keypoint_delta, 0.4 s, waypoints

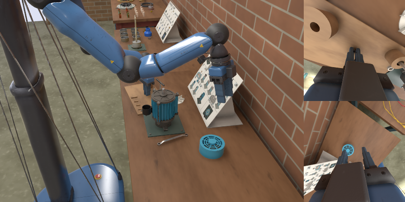R 252 540 848, 20 97 -17, -64 0 -77, 46. L -47 880 1433, 1 100 1, 56 0 -83, 8. Base. Camera 906, -1 55 84, 100 2 0

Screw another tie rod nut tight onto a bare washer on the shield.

R500500500 L499439475503500510495500490 B500500500
